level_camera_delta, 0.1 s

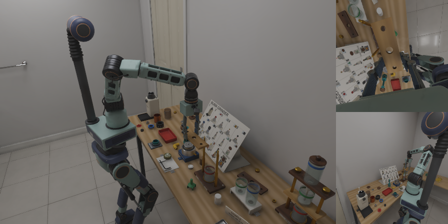R 88 653 973, 0 100 0, -89 0 -46, 55. Base. Camera 1737, -2 47 88, 100 5 0

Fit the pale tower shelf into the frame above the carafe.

R524503474499506500489
